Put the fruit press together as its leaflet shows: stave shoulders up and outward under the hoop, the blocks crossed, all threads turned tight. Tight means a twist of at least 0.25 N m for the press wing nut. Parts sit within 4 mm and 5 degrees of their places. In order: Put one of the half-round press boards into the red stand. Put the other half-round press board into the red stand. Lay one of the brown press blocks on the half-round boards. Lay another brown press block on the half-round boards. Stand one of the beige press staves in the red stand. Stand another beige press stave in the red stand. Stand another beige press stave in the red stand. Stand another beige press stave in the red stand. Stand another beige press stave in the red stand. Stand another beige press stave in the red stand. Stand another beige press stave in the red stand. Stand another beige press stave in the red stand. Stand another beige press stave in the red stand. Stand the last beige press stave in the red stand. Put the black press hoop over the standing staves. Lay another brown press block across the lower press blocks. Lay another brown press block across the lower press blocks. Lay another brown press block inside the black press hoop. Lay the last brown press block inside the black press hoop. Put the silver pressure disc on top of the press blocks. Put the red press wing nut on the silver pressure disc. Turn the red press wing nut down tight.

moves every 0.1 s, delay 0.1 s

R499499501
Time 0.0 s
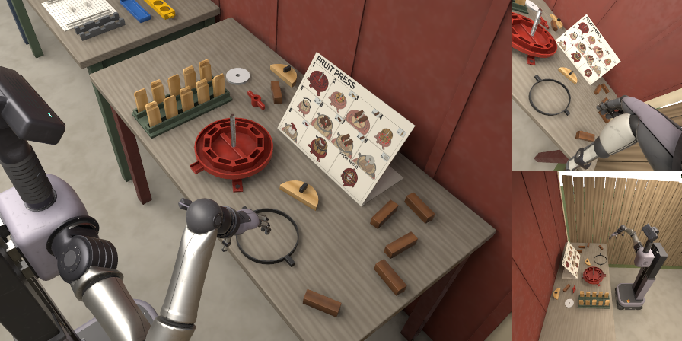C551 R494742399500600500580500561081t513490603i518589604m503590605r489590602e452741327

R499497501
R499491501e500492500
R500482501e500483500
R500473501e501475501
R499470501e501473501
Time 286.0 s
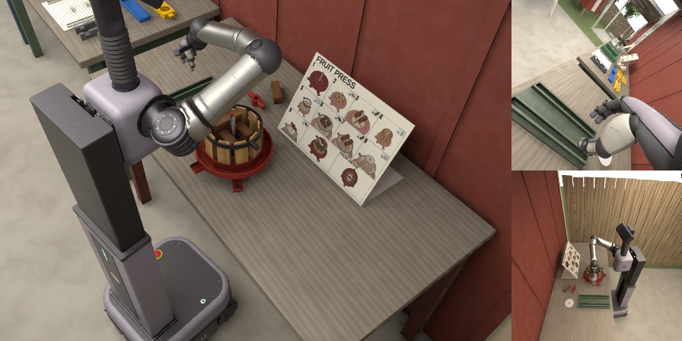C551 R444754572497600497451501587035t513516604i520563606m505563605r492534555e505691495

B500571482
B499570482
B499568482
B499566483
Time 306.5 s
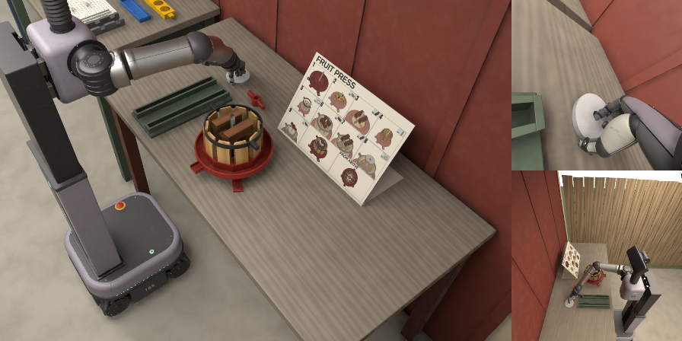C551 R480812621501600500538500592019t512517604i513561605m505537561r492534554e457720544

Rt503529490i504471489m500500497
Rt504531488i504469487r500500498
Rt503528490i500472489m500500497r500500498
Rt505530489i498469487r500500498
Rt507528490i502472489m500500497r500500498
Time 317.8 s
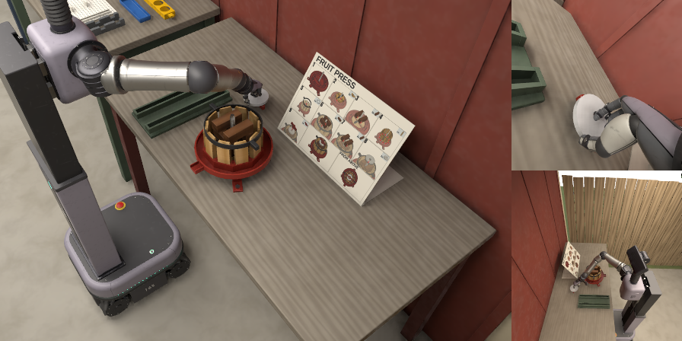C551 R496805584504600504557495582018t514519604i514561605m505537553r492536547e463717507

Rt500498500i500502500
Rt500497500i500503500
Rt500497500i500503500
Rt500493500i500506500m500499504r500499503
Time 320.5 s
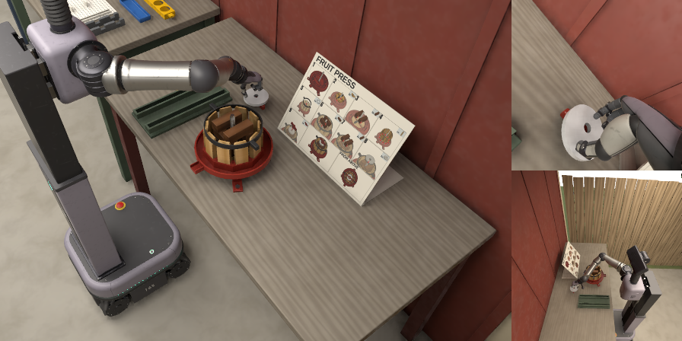C551 R497801589507600505583491554029t513511604i513568606m505536562r492534555e463719511

hold
hold
Rt499495501i500506499m500501504r500500501
Rt499482500i501521496m499510521r499500511
Rt499469493i503533490m498539534r498521536
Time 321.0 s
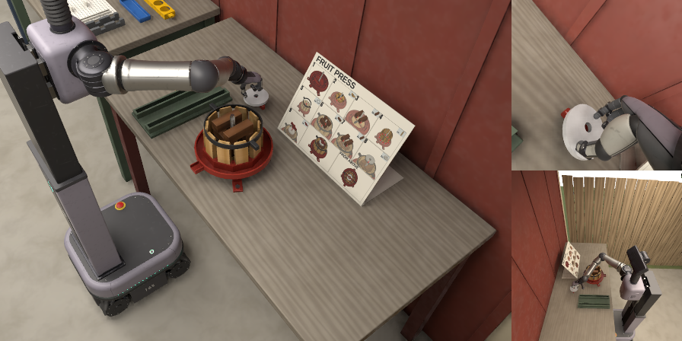C551 R497801589507600505584492554031t513510604i513569606m505537563r492534555e463719511

Rt499469488i505531488m498566525r496553540
Rt500475485i503519490m499564506r499576518
Rt501486489i502512492
Rt501494494
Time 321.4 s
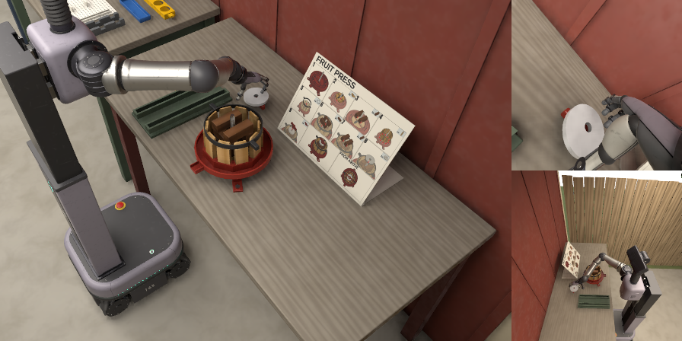C551 R497801589507600505584492554081t512475595i517604594m503596597r489581599e463719511

Rr500509494
R499501501t500501501i501499501m500501500r500501500
R499507501t500503502i500497502m500499501
R499515500500499499500t500501501i500498501m500498502
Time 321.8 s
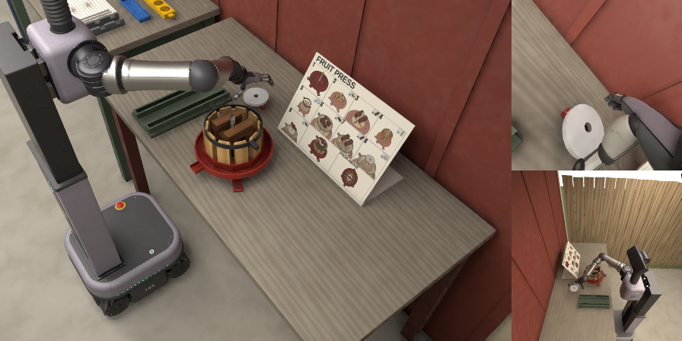C551 R497801589507600505584492554081t513469590i517610590m503611591r490611588e463719511

R499519500t500503503i500497502m500498501
R499519500t500499500i500501500
R499512500
Ri500501499
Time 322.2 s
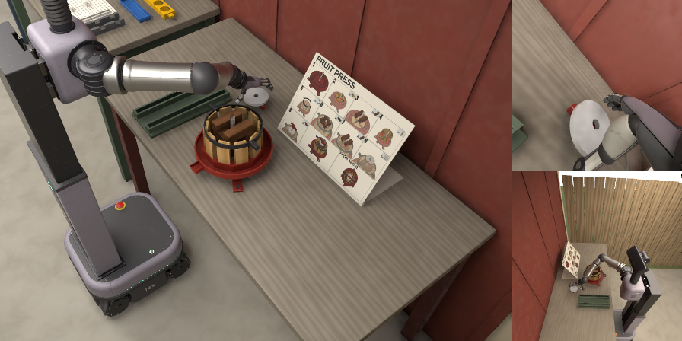C551 R497807589508600505583491555081t513471592i518608592m503608592r490609590e463723513

hold
hold
hold
Rt500507505i500492506m500492506r500490507
Rt500512508i500489509m500489509r500487509
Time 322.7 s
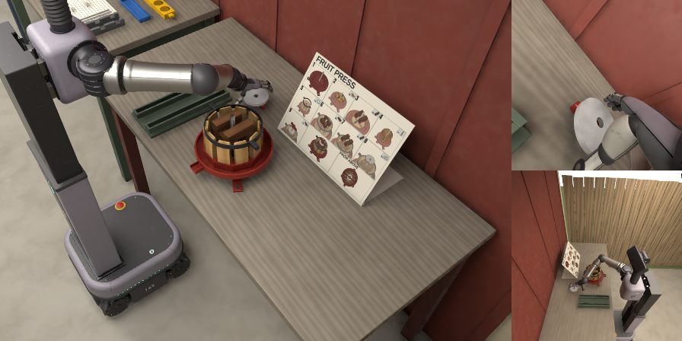C551 R497808589508600505583491555081t513470591i518608591m503608592r490609590e463723513

Ri500489508m500489508r500487509
Ri500492506m500488508r500487507
Rt500503502i500501498m500502498r500487504
Rt500503502r500499500
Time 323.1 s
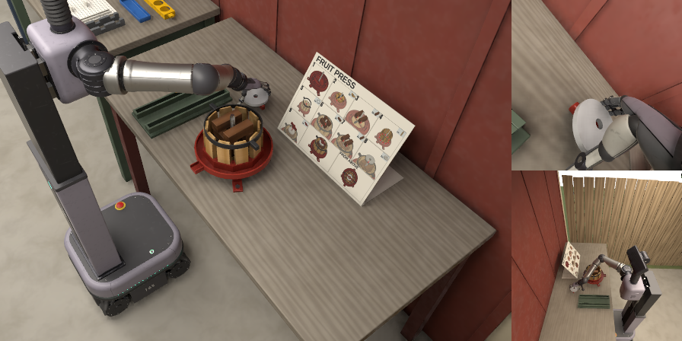C551 R497808589508600505583491555081t513481599i518599599m503598601r490595600e463723513

Rt500505503r500503499
Rt500507503r500504499
Rt500507503
Rt500510503i500501499
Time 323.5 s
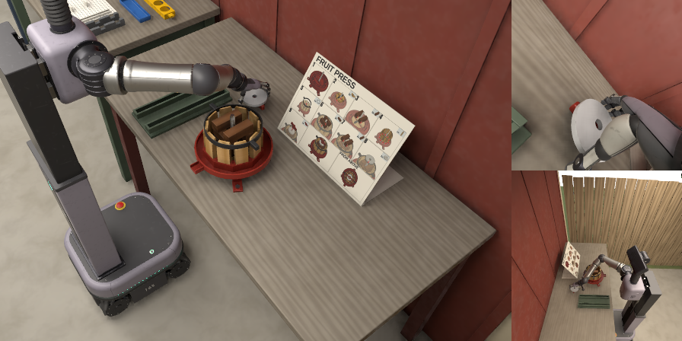C551 R497808589508600505583491555081t513488602i518602596m503602598r489594600e463723513

Rt500508502i500501499
Rt500508501i500502499
Rt500497499r500503498
Rt500501500i500497502m500497501
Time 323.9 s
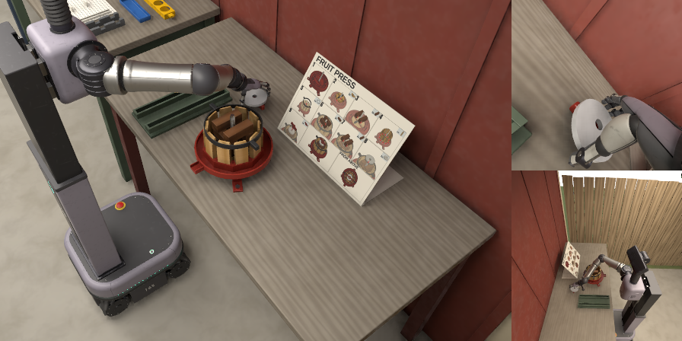C551 R497808589508600505583491555081t513497604i518603595m503602598r489595600e463723513

Rt500513502i500491504m500494502
Rt501528501i499485506m500491502r500499500
Rt501529500i499487505m500492502r500497501
Ri499487504
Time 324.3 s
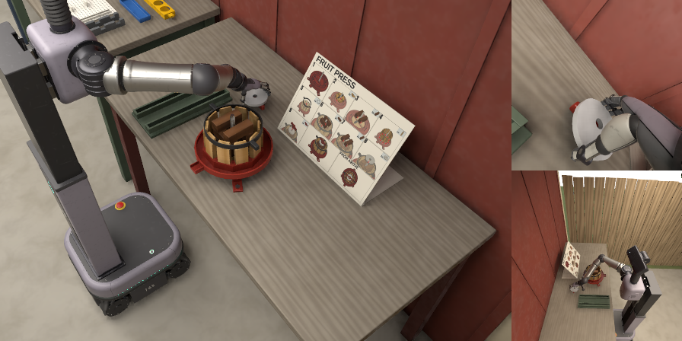C551 R497808589508600505583491555081t513503605i517598597m503598599r489596598e463723513

R500499501t501522500m500493502
Rt500522500
hold
Ri500487504
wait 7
R499486500t500529499i500480507m501487504r501497501
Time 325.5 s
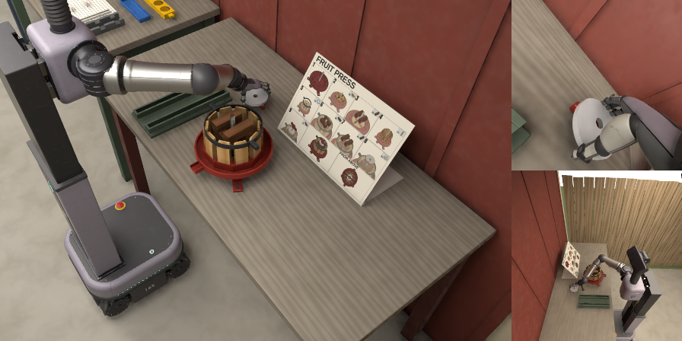C551 R497808589508600505583491555081t513502606i517598597m503598599r489596599e463723513

R498471498501499500500
R497452492501498499500
R494441483500497499500
R491438473500497500500
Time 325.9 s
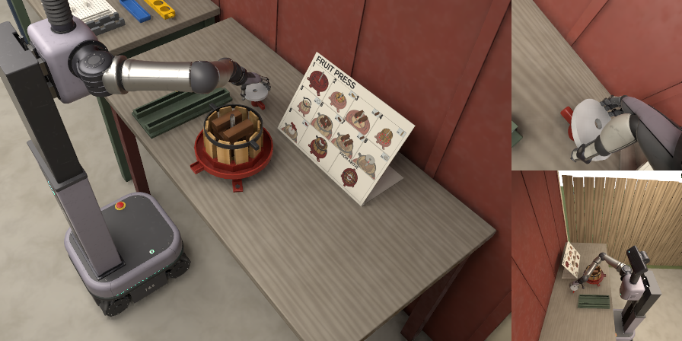C551 R497798588508600505583490556081t513501606i518597599m504597601r489594599e463719510

R490441465500497500500
R488447458500497500500
R487451455500496500500
R486455451
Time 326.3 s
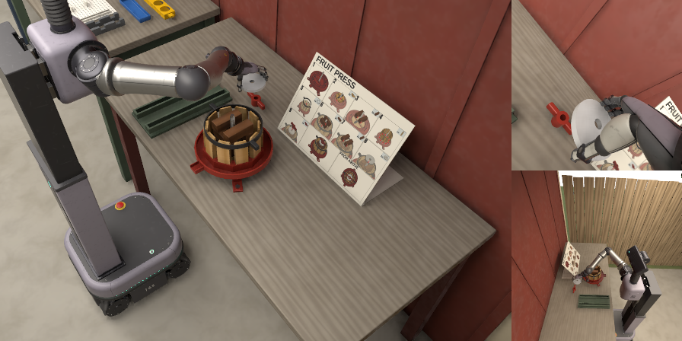C551 R494777573508600506580490559081t512500606i518597599m504597601r489594599e456709487

R485458449500496500500t501532499i499482505m499489502
R484463446
R483467444500496500500
R482470442499496500500
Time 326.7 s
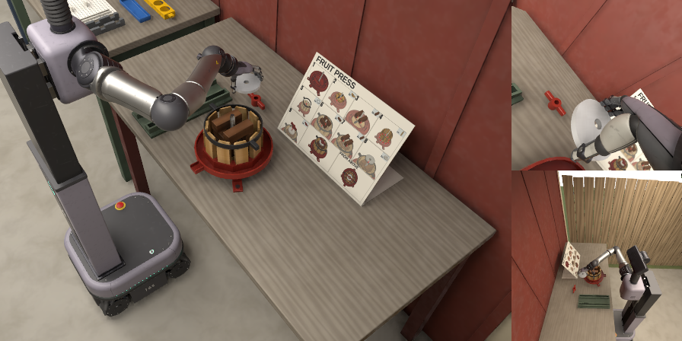C551 R489764554508599507578490562081t512501606i518597599m503597601r489594599e443719466

R482474441499496500500e448555463
R483479440499496500500e447551472
R484486439499497500500e447546480
R485496446499497501500e451541487
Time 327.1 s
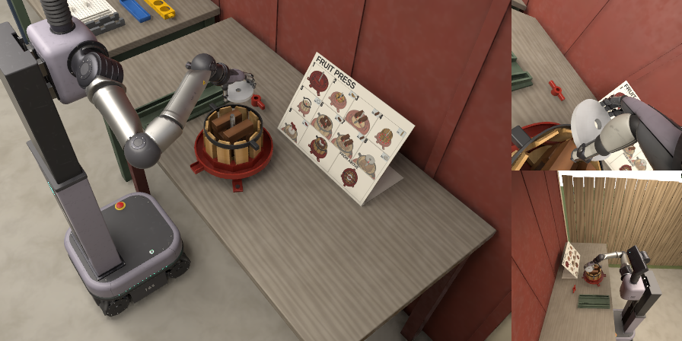C551 R484757536508599507575490565081t512500606i518597599m503597601r489594599e429733456

R488507456e457533492
R492515472499498500500e469520496
R496517485e478511496
R498512495t502532499i499483505m500490502r500498501e489506499
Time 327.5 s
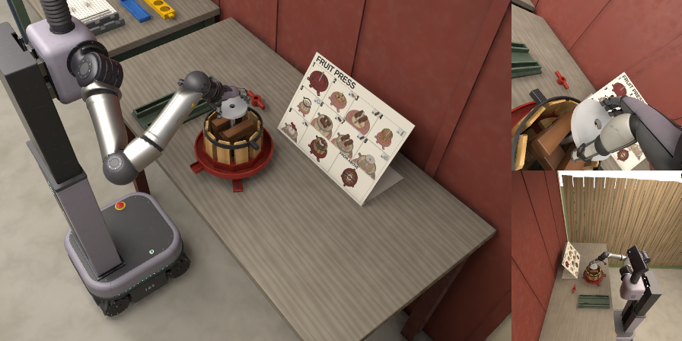C551 R480761521507600507573490567081t512500606i518597599m503597601r489594599e412746452

Re495503499
hold
hold
Rr501497501
hold
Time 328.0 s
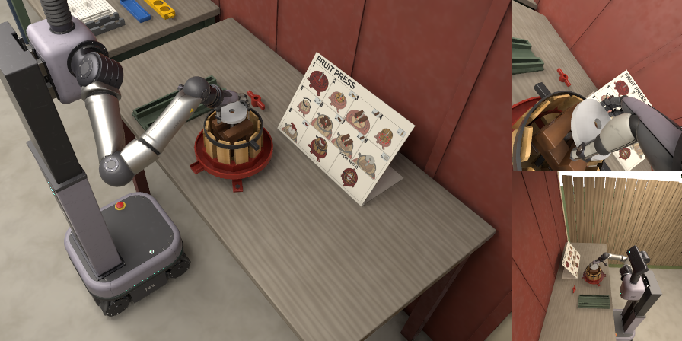C551 R480763521507600506573491567081t514501606i517597599m503597601r489594599e411747452

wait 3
R500498502
Rt499532499
hold
R499498501
hold
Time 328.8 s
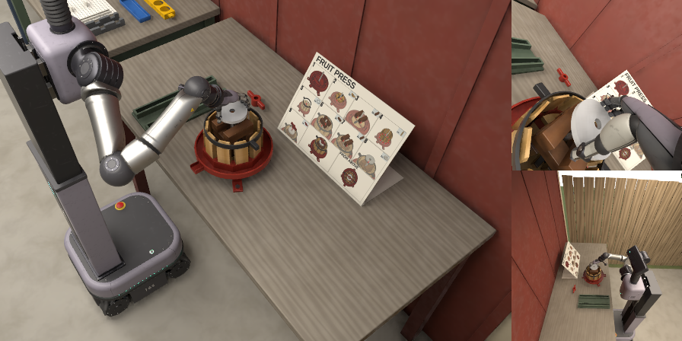C551 R480763521507600506573491567081t513501606i517597599m503597601r489594599e412747452

R499499501
R499501501
R499503502500500499500
R499504501
R499504501
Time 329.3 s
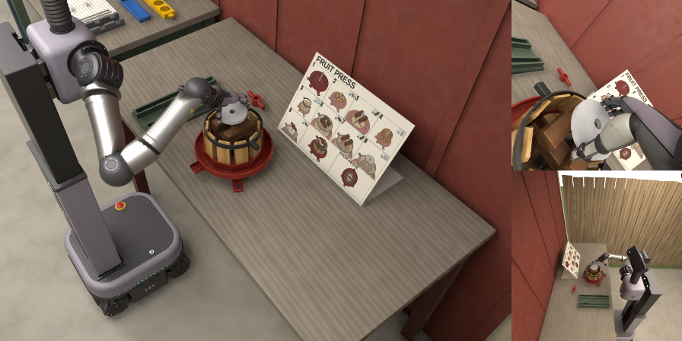C551 R480764521508600506573490567081t513501606i517597599m503597601r489594599e411747452

R499505501
R499505501
R499505501
R500504501
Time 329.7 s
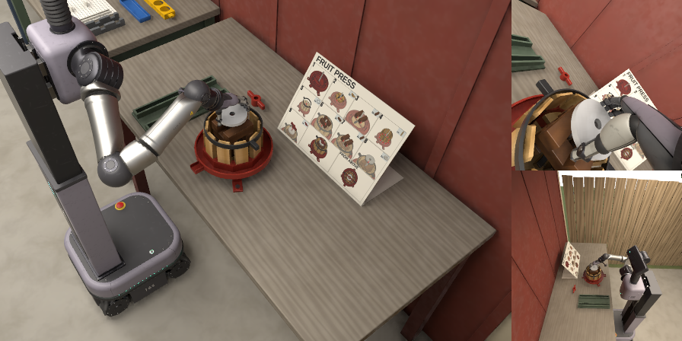C551 R480766521508600506573490568081t513501606i517597599m503597601r489594599e410747452

R500504501
R499504501
R499505501
R499504501t499532499m500491502r502496501
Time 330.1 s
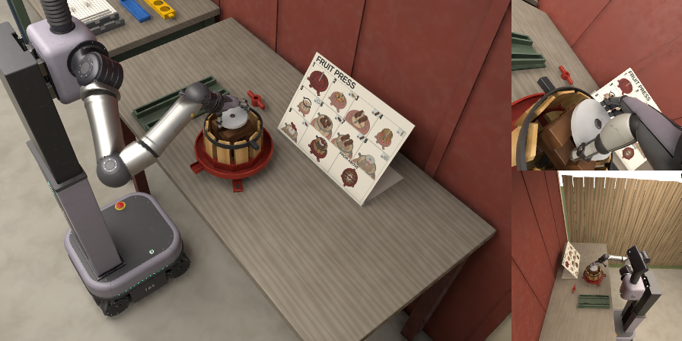C551 R480768521508600506573490567081t513501606i517597599m503597601r489594599e409748452

R499504501
R499504501
R499504501
R499504501
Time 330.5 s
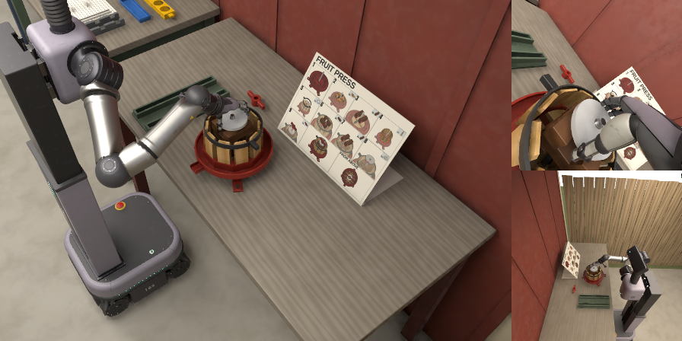C551 R480771521508599506573490567081t512501606i518597599m503597601r489594599e409748452

R499504501
R499503501
hold
R499500501
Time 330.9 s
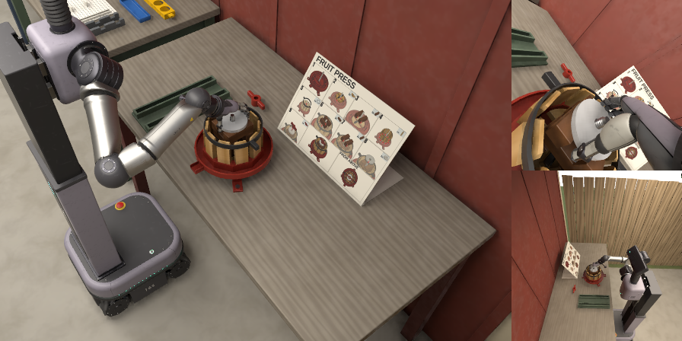C551 R480773521508599506573490567081t512501606i518597599m503597601r489594599e408748452

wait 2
R500500501t500516501i500491503m500495501r501498501
Rt501500500i500499500m500499500r500499500
Rt500498499i500501499m500502499r500502499
Rt500498499i500503498m500503498r500503498
Rt500497498i500504497m500504497r500504497
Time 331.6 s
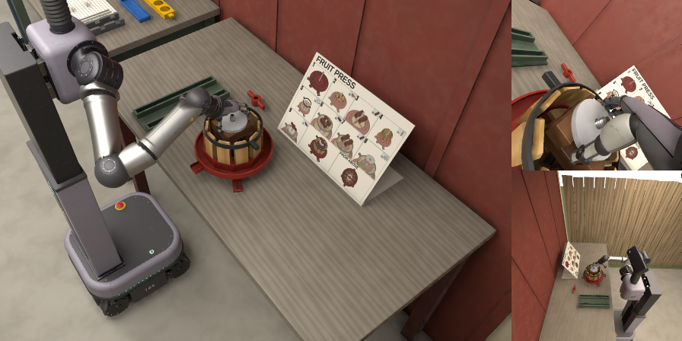C551 R480773521508600506573490567081t513498605i518599598m503599600r489595599e408748452

Rt500491497i500507495m500505496r500506496
Rt500484494i500504497m500502498
Rt500484493i500501500r500504498
Rt500488494i500497502
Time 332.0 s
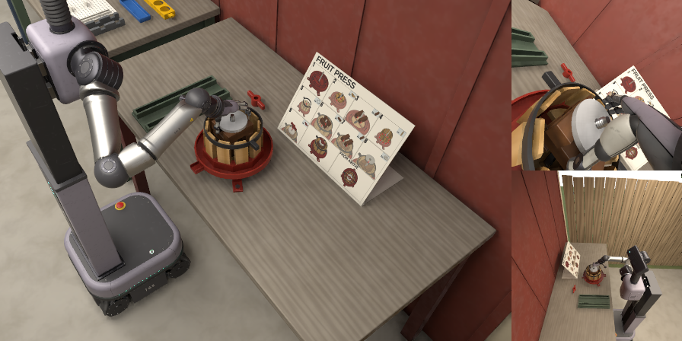C551 R480773521508599506573490567081t513487601i518605594m503603597r489601595e408748452

Rt498493496i500497502
Rt500496498
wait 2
R500487503
R501474507
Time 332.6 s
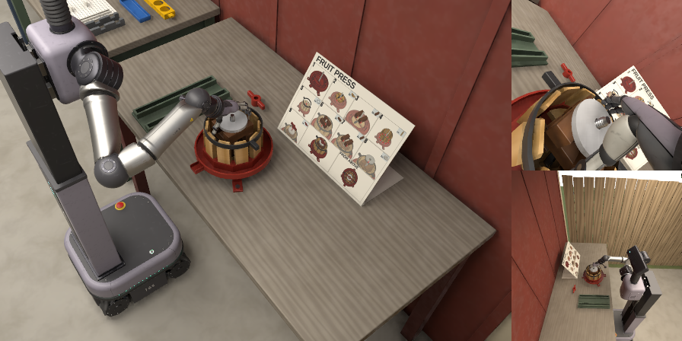C551 R480773521508599506573490567081t512477596i518602596m503603597r489603594e408748452

R505468519499501501500
R509472534499502502500
R514482548499503502500
R517492556499503501500
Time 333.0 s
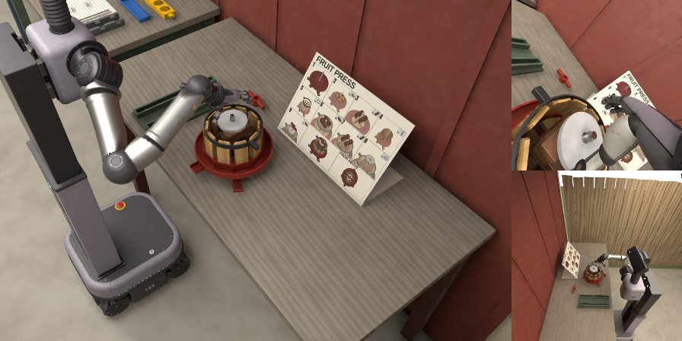C551 R481764527507600506574491567081t513477596i518602596m503603597r489603594e417743453

R517501560499504501500
R517507561499503501500
R517513561499503501500
R517517559499503501500
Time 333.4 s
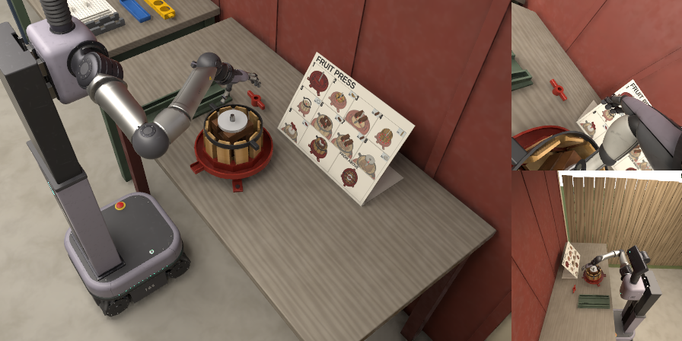C551 R487763546505600504577494564081t513477596i518602596m503603597r489603594e437725461

R516522558499504501500
R515525557499504501500
R515530555500503501500
R514534553500503502500
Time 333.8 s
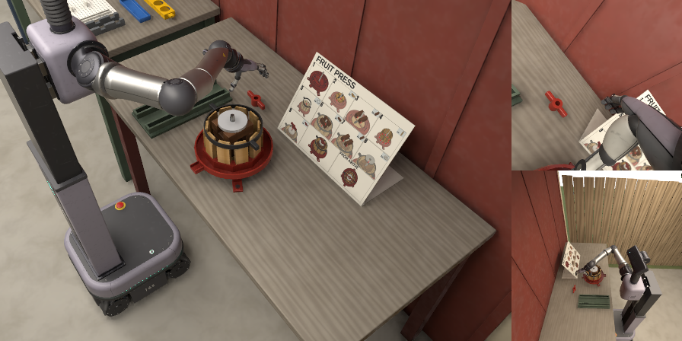C551 R494770566503600501580497560081t513477596i518602596m503603597r489603594e453707481

R513540548500503502500
R511544543500503501500
R508549534500503501500
R506551525500503501500
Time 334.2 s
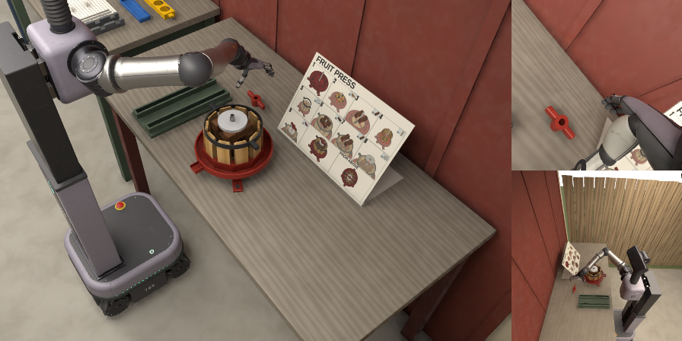C551 R499785585501600500582499557081t513477596i518602596m503603597r489603594e462708508

R503545514
R501534507
R500520502
hold
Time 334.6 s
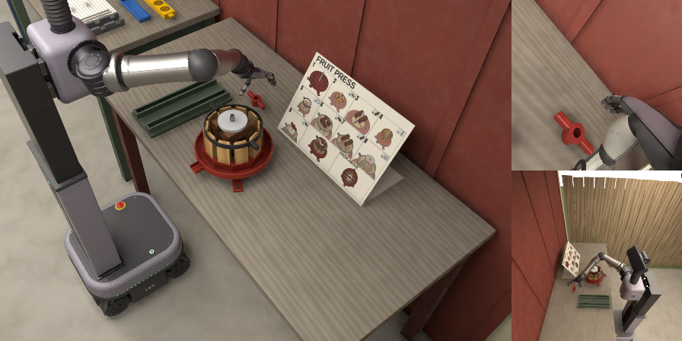C551 R500799590500600500583500555081t513477596i518602596m503603597r489603594e463714516

hold
hold
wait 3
R498499499
hold
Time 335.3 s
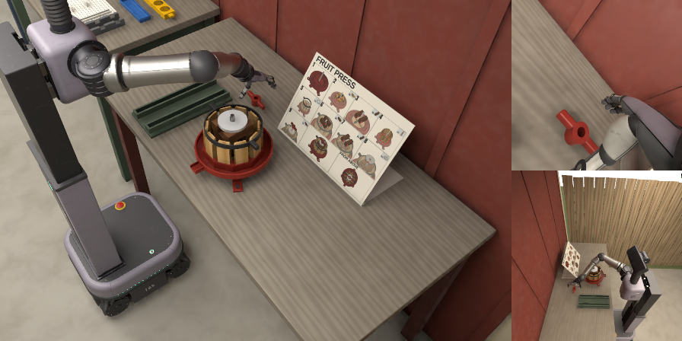C551 R500801590500600500583500555081t513477596i518602596m503603597r489603594e463715516

hold
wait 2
Rt500501501i500499502m500499501r500499500
Rt500504503i501495505m501496503r500484504
Rt501509506i502493506m501492506r501447496
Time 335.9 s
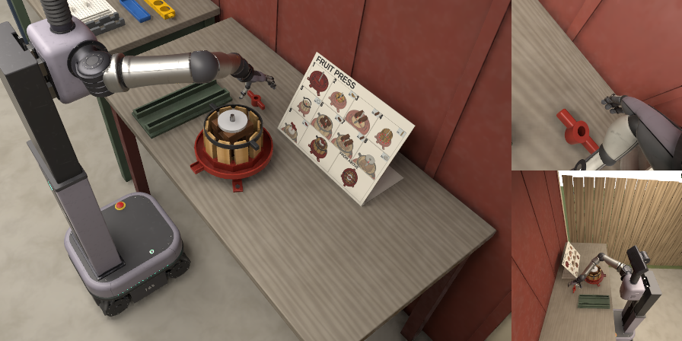C551 R500801590500600500583500555081t513477596i518602596m503602597r489603594e463715516

Rt502511506i502488507m502489507r502436474
Rt502509504m501491505r502453459
Rt499505502r502481466
hold
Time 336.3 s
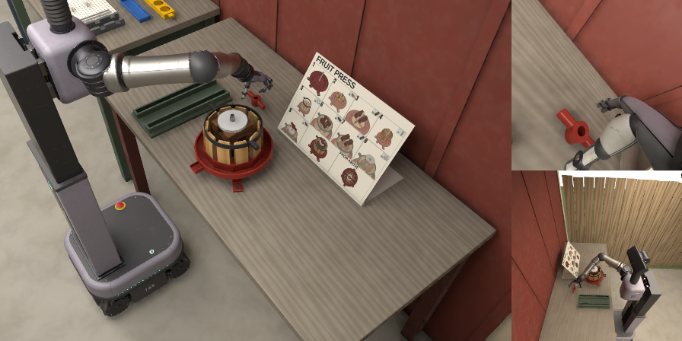C551 R500801590500600500583500555081t514487602i520591604m505592604r491537573e463715516

Rr500499495
Rr500500498
R499501500t500504501i500493501m500495500
R499510500t500512501i500486501m500487500
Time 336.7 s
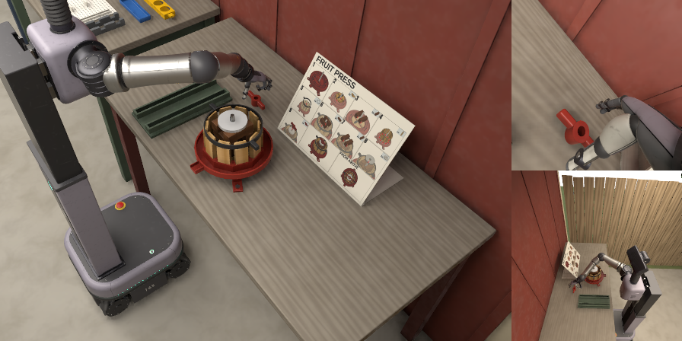C551 R500801590500600500583500555081t513489603i520589604m505590605r491533556e463715516

R499520500t500511501i500487500m500487500
R499525500t500513500i500489500m500487500
R498524500499501500500t500511500i500495500m500493500
R498515500t500506500i500495500m500495500
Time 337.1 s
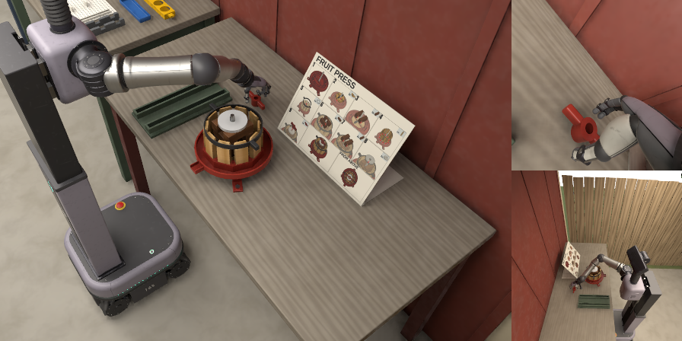C551 R500808590500600500583500555058t513503604i520573605m505574605r492534556e463719518

Rt500503500i500498500m500499500
R499501500t500511500i500494500m500494500r500500498
Rt500503500i500498500m500498500r500500499
Rt500510499i500494499m500494499r500500498
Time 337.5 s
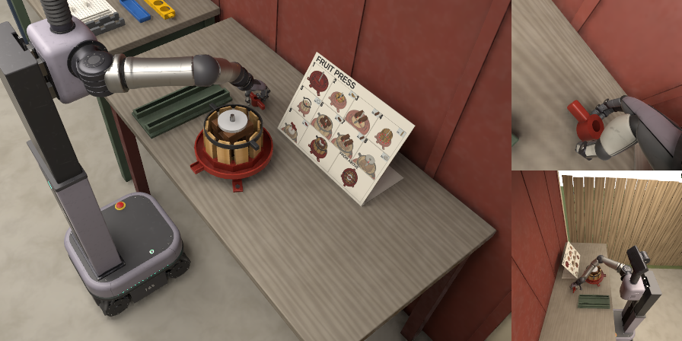C551 R500811590500600499584501554044t513512605i520568605m505569605r492534555e463721519

Rt500503500i500495500m500495500r500500501
Rt500503500i500495500
Rt500503500i500496500m500496500
Ri500496500m500496500
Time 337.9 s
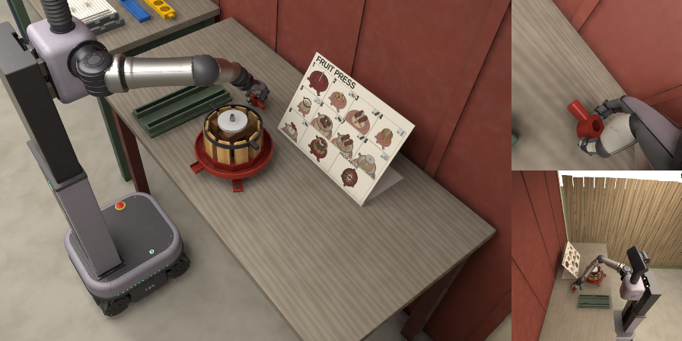C551 R500811590500600499584501554034t513516604i520562605m505564605r492534555e463721519

Rt500501500i500496500m500496500
Rt500499500i500501500m501496500
Rm501496500
Rt500505499i499497499m500499499
Rt501516497i499491499m500494498r500500498
Rt501517497
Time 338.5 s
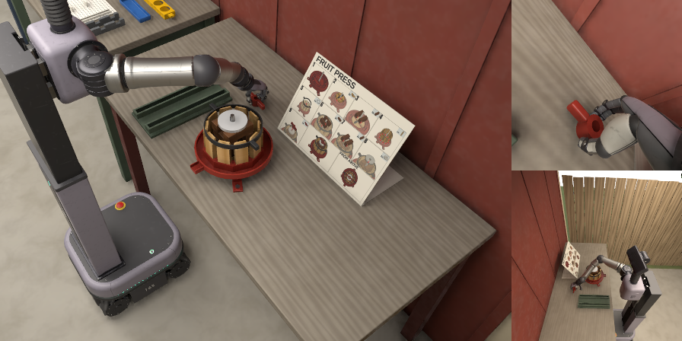C551 R500811590500600499584501554032t513517604i520561605m506560605r492534556e463721519

Rt502518495i499491498m500492497r500500497
Rt502518495i499490497m499491497
Rt502519495i499488497m499490497r500500498
Rt502519495r500500498
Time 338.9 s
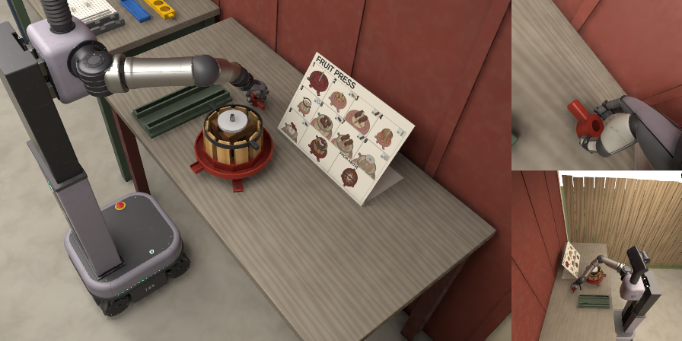C551 R500811590500600499584501554028t512519604i520560605m505559605r492534552e463721519

Rr500500498
hold
Rr500500498
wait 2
R498483499500498500500r500501498e500492490
R498466496500496500500
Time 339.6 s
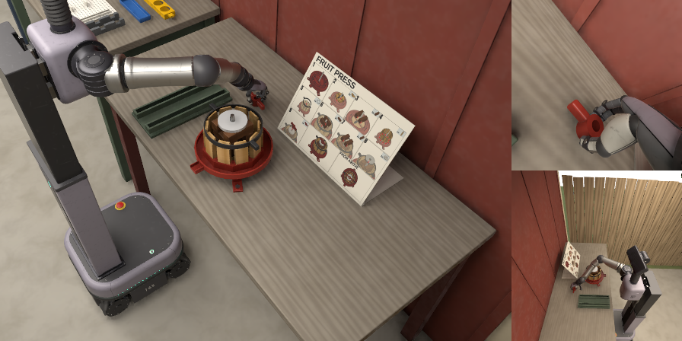C551 R500811590500600499584501554028t512519604i520559605m505559605r492534549e463721519

R497448490501493500500t503521494
R494441482500491500500t503524493i498487497m500490497r500501499
R491439473500490500500t503527491i498485496m500488496
R489441466500489500500t503528490r500501500
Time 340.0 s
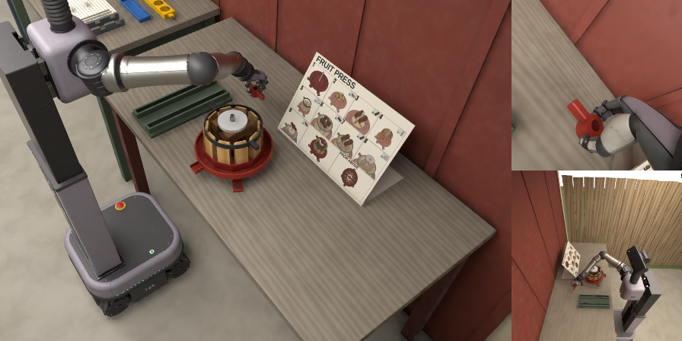C551 R499794585500600500579500561027t513519604i520560605m505558605r492535547e463713511

R488445461500489500500r500501500
R487449457500489500500e478492439
R486452454500489500500e474504437
R485455452499489500500e470516436
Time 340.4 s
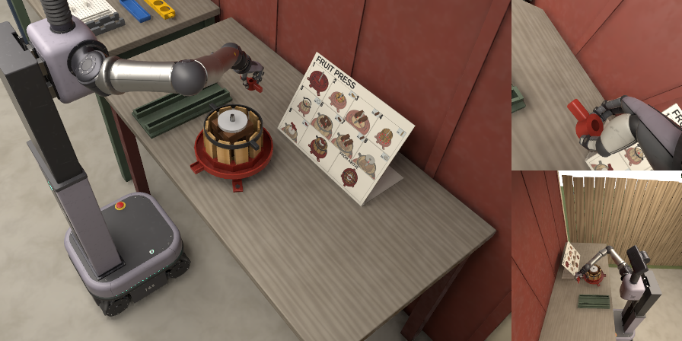C551 R496776572500600500570500571027t513520604i521560605m505558605r492536547e457704492

R485457450499488501500
R484460449499488501500
R483463447500488501500
R483467445500488500500
